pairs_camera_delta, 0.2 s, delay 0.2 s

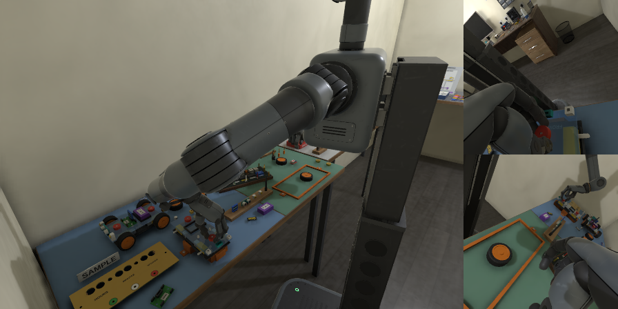R 333 -41 1269, 4 91 42, -59 35 -72, 31, tips 17 14 109, 27 79 110, 6 44 75, -13 40 67. L -64 257 793, 3 90 43, -96 -9 26, 14, tips 16 -32 123, 25 -63 124, 6 -63 124, -13 -41 57. Base. Camera 632, -4 -91 -42

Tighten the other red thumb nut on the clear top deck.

R: position x=+0 y=+0 z=+1 thumb thumb_x=+0 thumb_y=+0 thumb_z=+0 index index_x=+0 index_y=+0 index_z=+1 middle middle_x=+0 middle_y=+0 middle_z=+0 ring ring_x=+0 ring_y=+0 ring_z=+0 | L: position x=+0 y=+0 z=+2 rotation rx=+0.4 ry=+14.9 rz=+7.4 grip=-14 thumb thumb_x=+9 thumb_y=-48 thumb_z=-29 index index_x=-2 index_y=+26 index_z=-12 middle middle_x=+0 middle_y=+24 middle_z=-13 ring ring_x=+0 ring_y=+0 ring_z=+0 | base forward=+0 left=+0 turn_left=+0.0
